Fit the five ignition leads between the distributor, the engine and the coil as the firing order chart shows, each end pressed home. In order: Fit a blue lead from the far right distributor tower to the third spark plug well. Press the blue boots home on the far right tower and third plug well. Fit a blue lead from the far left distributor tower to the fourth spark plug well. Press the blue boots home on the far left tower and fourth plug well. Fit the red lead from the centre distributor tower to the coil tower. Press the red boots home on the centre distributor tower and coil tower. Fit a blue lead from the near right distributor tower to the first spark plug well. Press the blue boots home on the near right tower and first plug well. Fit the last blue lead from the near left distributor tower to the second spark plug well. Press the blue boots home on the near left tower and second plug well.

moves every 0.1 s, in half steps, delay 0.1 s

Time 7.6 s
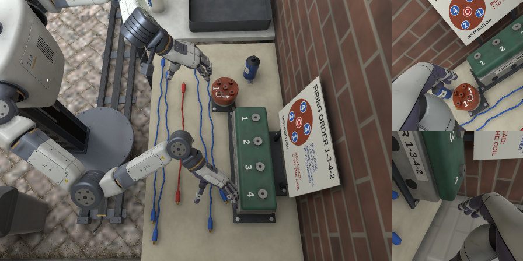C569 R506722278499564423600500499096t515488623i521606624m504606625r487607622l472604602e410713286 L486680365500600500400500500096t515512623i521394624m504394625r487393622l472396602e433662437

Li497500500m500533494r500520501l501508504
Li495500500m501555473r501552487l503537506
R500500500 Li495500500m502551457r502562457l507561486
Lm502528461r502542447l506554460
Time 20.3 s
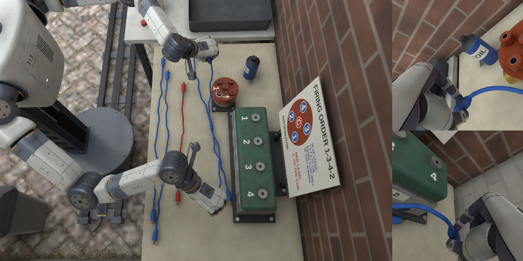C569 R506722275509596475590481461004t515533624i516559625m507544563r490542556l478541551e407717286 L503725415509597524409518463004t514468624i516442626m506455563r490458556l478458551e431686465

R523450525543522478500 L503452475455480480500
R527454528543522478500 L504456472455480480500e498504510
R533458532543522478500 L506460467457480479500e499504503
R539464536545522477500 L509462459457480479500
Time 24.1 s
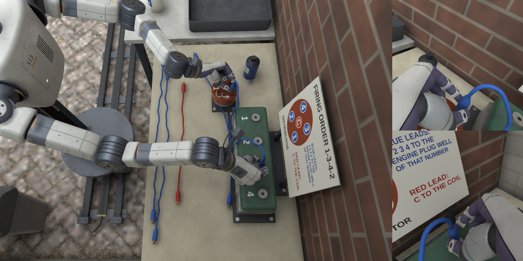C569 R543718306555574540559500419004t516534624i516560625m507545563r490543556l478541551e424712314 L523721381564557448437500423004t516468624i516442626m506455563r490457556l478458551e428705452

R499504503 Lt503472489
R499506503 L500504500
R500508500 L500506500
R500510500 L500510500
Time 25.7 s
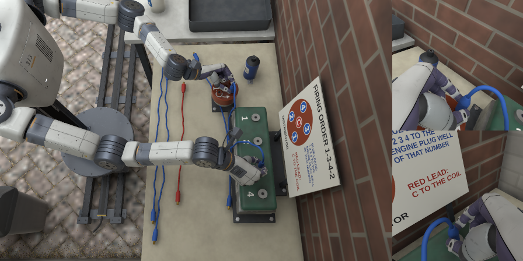C569 R543722306555575537559497419003t517534624i516560625m507545563r490543556l478541551e423713315 L523724381565556448437501423004t517468624i516442626m506455563r490457556l478458551e427707452

L505528496
R507532501
hold
hold
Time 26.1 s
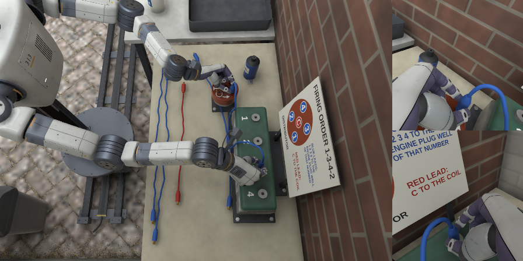C569 R543722306555575537559497419004t517534624i516560625m507545563r490543556l478541551e423713315 L523724381565555448437501423004t517468624i516442626m506455563r490457556l478458551e427707452

hold
R504524500504500505500 L505520496500500506500t500473489
R502516499506500504500 L505514496501500508500
R502510499 L503506497
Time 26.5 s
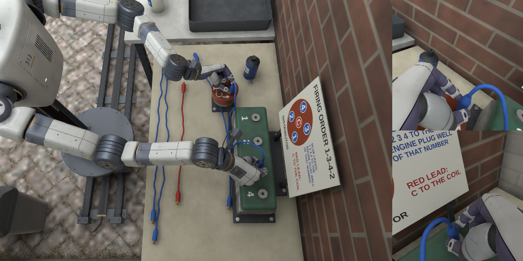C569 R543722306555574539559498419004t517534624i516560625m507545563r490543556l478541551e423713315 L523724381564556448437500423004t517468624i516442626m506455563r490457556l478458551e428707452

R500504500t502520493i503480492 L501502497t500479493i503522491
R500502500t501507498i501493498 L502500499503500503500t501493498i501508497
R500500500t501499500i500501500 L502500499504500505500t501501500i499499500
R500500500501500502500t500497500i499503500 L503498501t501503500i496497500
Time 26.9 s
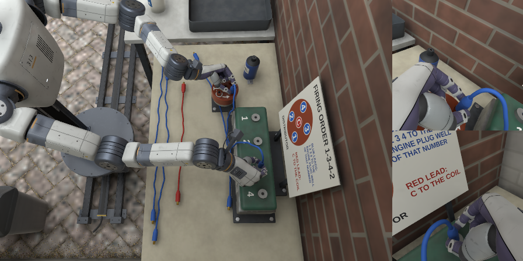C569 R543722306554574539559500419006t516532624i517561625m507545563r490543556l478541551e423713315 L523724381563559449437500423006t516469624i518441626m506455563r490457556l478458551e428706452

R500498500t500496500i499505500 L502498499502500506500t501504500i499495500
Rt500495500i499505500m500499505r500498504l500499504 L502496499504500505500t500506500i498491499m500501505r500502503l500502503
R500494500499500503500t499496500m500499506l500499503 L501492497505500507500t499505500i498493499m500501504r500501503l501503505
R499488498497500503500t499498500m500500506r500498507l501498506 L501490497512500512500t499500500i499496499m500501507r500502507l501502506
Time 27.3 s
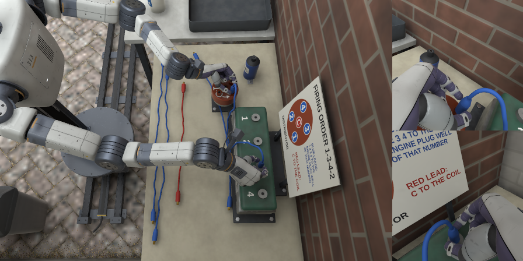C569 R543721306553575539559501419013t516527624i516566625m507544566r490542559l478541553e424712315 L523723381560562450437500423015t517475624i516433625m506456566r490458558l478460553e429704451

R502482499495500504500m500500503r500500504l500500503 L503482497517500519500t499498500m500500504r500500504
R501480497496502506500m500500502r500500504l500500503 L505478496521500524500i500501500m500499504r500500502l500500504
R499482498496502506500m500500502r500500502l500500502 L505478496519500525500t499499500m500500502r500500502l500500502
R500490500r500500502 L501486497513500516500m500500502l500500502
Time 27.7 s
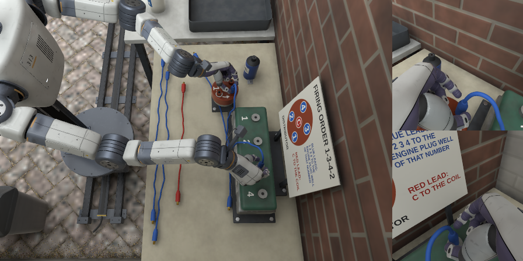C569 R543718305551578537558500419014t515526624i515567626m507544570r490541564l478540557e425709315 L523720380550576459437500423014t516474624i515433625m507456571r490459563l478461558e431696444

R500496500m499500502r500500502 L500494500m500500502r500500502
Rm499500502l501500501 Lm500500502r500500502
Rm500500502r500499501
Rm500500502 Lm500500502r500501501
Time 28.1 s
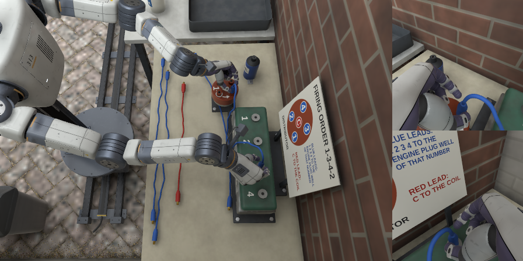C569 R543717306551578536558500419014t515526624i515567626m506544572r490541566l479540559e426708315 L523719380548579461437500423014t515473624i515433625m507456573r490459565l478461559e432695443

R498500501m500500502l500499501 Lr500501501
L502502499
R498500501t500505500i500495500 L502502499t500495500i500504500
hold
Rt500505500i500495500 Li500504500
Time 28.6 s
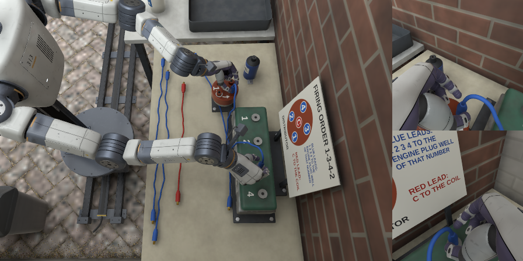C569 R542717306551578536558500419011t515529624i516565626m506543574r490540566l479539560e425709315 L524719380548579461437500423011t515471624i515435625m507456574r490460566l478460559e432695442

Rt499504500i500494500 Lt500501500i500504500
Rt499504500i500494500 L500500500i500504500
Rt500504500i501494500 Li501504500
Rt501505498i501494498 Li501504500
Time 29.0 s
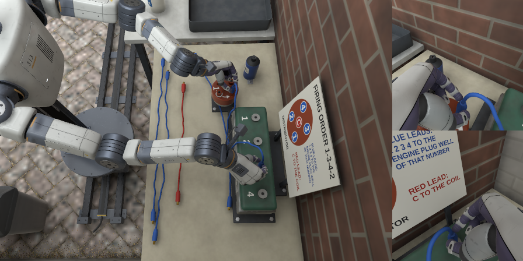C569 R542717306551578536558500419004t515533625i516559626m506544574r490540566l479539560e425709315 L524719380548579461437500423008t515471624i516440625m507456574r490460566l478460559e432695442

Rt502517494i503483493m500500498r500500498l501501498 Li501504500
Rt503527488i505474487m500500497r500500497 Lt500494499i500504499
Rt503530486i505472485m500500497l501500497 Lt501483495i502514494m500500497r500500498l501500498
Ri506472486m500500497r500500497l501500497 Lt501482494i502516493r500500497
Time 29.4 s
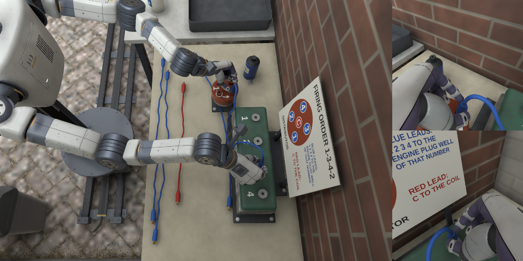C569 R542717306551578536558500419001t515535624i516557625m506544572r490540564l479539558e425709315 L524719380548579461437500423006t515471624i516442625m507456574r490460566l478460559e432695442

Rt504529487m500500497r500500497 Lm500500497l501500497
R500504500m500500497r500500497l500500498 L500502500t502483495i503516494m500500497r500500497
R502506499i506472485m500500497r500500497l500500498 L501504502t502482495i503517493m500500497r500500497l500500498
R504512498 L501510502t502481494m500500497r500500497l500500498
